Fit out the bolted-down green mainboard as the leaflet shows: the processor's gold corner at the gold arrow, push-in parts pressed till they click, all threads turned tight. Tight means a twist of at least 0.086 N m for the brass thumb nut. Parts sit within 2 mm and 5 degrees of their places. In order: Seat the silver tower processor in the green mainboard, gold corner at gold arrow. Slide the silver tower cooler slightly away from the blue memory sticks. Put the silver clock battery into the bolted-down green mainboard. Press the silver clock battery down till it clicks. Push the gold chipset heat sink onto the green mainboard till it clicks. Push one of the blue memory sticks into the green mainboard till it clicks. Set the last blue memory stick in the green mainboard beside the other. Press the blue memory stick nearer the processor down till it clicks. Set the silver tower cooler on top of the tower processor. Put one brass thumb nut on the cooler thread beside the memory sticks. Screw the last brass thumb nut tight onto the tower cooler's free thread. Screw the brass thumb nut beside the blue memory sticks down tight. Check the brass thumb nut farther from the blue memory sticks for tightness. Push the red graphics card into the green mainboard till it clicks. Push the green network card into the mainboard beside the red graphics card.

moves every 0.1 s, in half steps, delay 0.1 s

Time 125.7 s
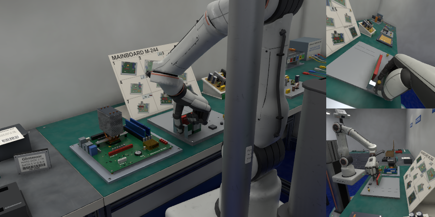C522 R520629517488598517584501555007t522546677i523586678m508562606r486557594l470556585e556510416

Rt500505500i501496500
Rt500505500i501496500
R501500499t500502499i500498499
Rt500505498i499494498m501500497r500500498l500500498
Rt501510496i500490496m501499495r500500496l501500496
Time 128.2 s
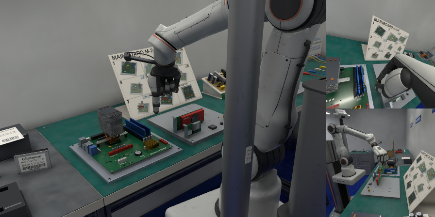C522 R490606513490599498492501600001t521551676i523583678m509564589r486560580l469559573e565512405

R453506499497450506500
R458506498497456506500
R456504499498456507500
R459504500497456508500
R459504500497456508500
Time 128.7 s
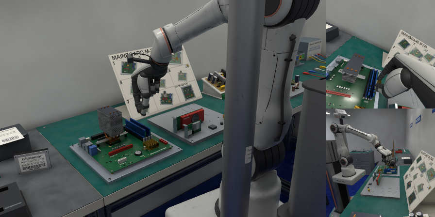C522 R477607512490599491449503586001t521551676i523583678m509564589r486560580l469559573e559510412

R458508498495456510500
R453510497495454510500
R458522498495456510500
R467544500497466508500
R480554499497480506500
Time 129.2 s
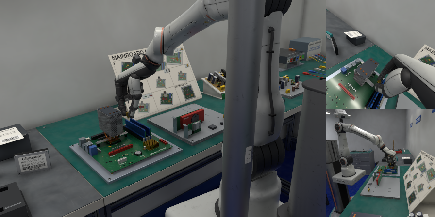C522 R465611511490598484418501558001t521551676i523583678m509564589r486560580l469559573e550510425

R492552497497492506500
R500536497
R504518499
R503504500
hold
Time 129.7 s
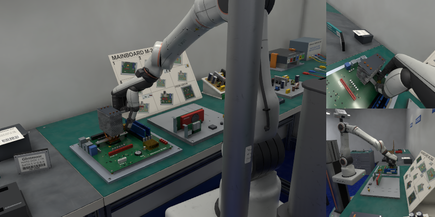C522 R463620511489598482415500552001t521551676i523583678m509564589r486560580l469559573e547511430

hold
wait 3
R501502499
R501506499
R501506499
R501506499
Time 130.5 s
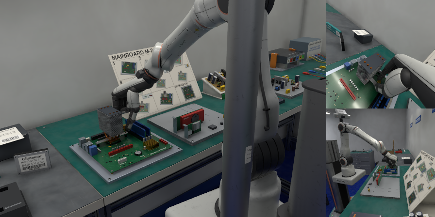C522 R463621511489598482415500553001t521551676i523583678m509564589r486560580l469559573e547511431

R501506499
R501508499
hold
R503508497
hold
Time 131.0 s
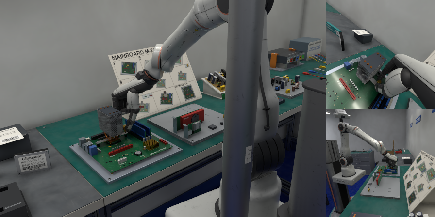C522 R463622511488598482415499553001t521551676i523583678m509564589r486560580l469559573e547511431

hold
hold
R501500499
R503492497
R503492497
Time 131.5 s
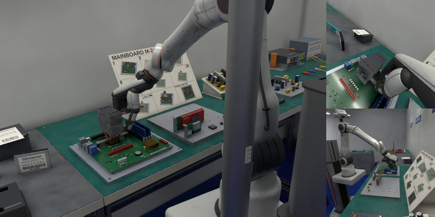C522 R463621511489598482415500553001t521551676i523583678m509564589r486560580l469559573e547511430

hold
hold
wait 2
R501502501
R501506501
R503510500
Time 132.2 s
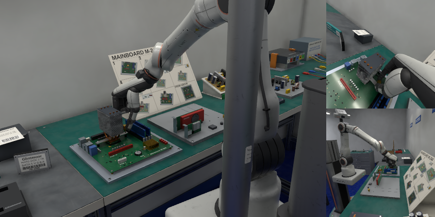C522 R464621511489598482415500553001t521551676i523583678m509564589r486560580l469559573e547511431

R503508500
R503508497
hold
hold
hold
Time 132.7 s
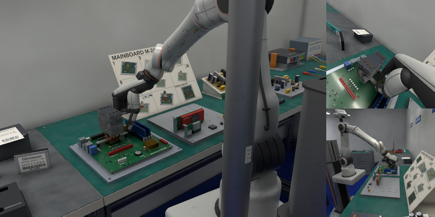C522 R464622511488598482415499553001t521551676i523583678m509564589r486560580l469559573e547511431

hold
R500500497
R500492497
Ri501489496r500501499
R501494499
hold
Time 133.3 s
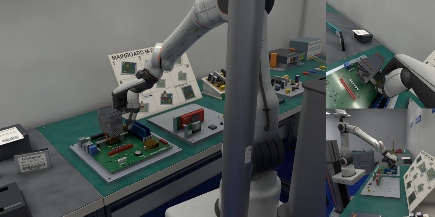C522 R463621511489598482415500553001t521551676i523582678m509564589r486561580l469559573e547511430

hold
hold
R501502499
R500506497
R500510497
R501508499
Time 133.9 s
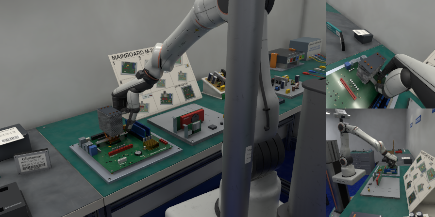C522 R463622511489598482415500553001t521551676i523582678m509564589r486561580l469559573e547511431

R501504499
hold
hold
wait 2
R501500499500522500500
R504502499501542499500
